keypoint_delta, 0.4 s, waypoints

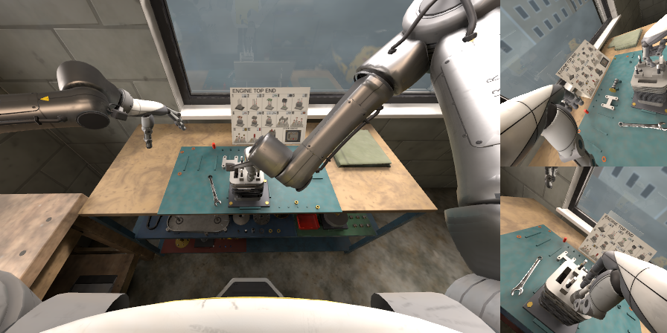R 0 470 360, -6 100 -1, -12 0 99, 12, tips 15 31 134, 17 70 135, 7 47 80, -10 43 71. L -285 372 447, 0 100 0, -58 0 -81, 104, tips 8 13 132, 25 -115 134, 7 -115 134, -11 -116 130. Base. Head 0 50. Camera 669, 0 77 64, 100 0 0

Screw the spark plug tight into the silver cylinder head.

R499500505518500503488499480t500504500i499498500m500499501r500500500 L499499500t500500500i500500500m500500500r500500500 B500500500
